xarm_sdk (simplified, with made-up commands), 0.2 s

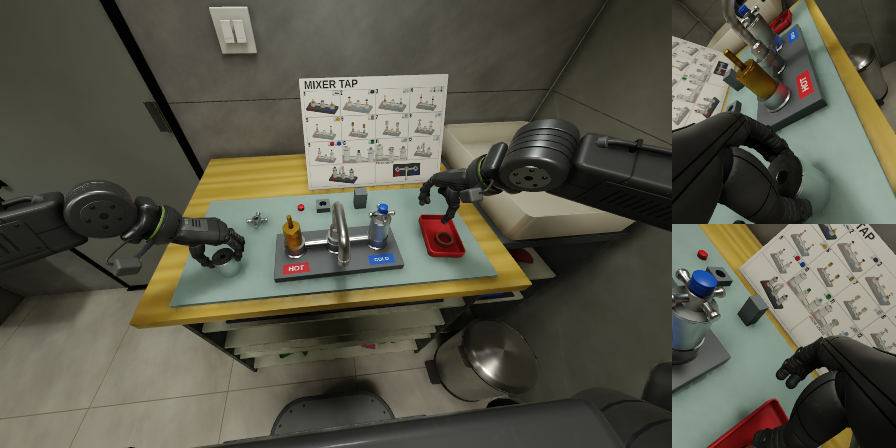R 450 -251 113, 0 0 -100, 96 29 0, 49, tips 12 8 105, 20 70 106, 6 70 105, -8 34 56, -18 33 50. L 408 194 55, 0 0 -100, -36 93 0, 36, tips 13 -14 105, 20 -63 106, 5 -63 105, -9 -35 47, -18 -35 43. Base. Head -6 48. Camera 131 -8 445, 67 -7 -74, -10 -99 0
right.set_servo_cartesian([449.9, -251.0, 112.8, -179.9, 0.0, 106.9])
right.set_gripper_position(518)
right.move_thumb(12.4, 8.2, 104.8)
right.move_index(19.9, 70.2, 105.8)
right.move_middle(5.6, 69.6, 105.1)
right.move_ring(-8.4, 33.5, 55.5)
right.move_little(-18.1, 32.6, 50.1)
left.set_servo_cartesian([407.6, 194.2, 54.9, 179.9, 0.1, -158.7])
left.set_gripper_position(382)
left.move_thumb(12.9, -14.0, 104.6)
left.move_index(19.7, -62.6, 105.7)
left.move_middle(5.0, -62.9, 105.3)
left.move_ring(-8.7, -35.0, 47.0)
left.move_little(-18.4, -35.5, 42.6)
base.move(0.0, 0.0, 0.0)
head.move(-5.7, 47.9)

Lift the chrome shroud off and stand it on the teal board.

right.set_servo_cartesian([449.9, -251.0, 112.9, -179.9, 0.1, 106.9])
right.set_gripper_position(517)
right.move_thumb(12.7, 7.6, 104.8)
right.move_index(19.9, 70.1, 105.8)
right.move_middle(5.5, 69.8, 105.2)
right.move_ring(-8.5, 33.6, 54.8)
right.move_little(-17.8, 33.1, 49.8)
left.set_servo_cartesian([407.7, 194.1, 55.2, 179.9, 0.1, -158.7])
left.set_gripper_position(228)
left.move_thumb(12.9, -22.0, 103.6)
left.move_index(19.7, -58.6, 105.2)
left.move_middle(5.0, -58.9, 104.8)
left.move_ring(-8.7, -36.0, 47.0)
left.move_little(-18.0, -35.5, 42.4)
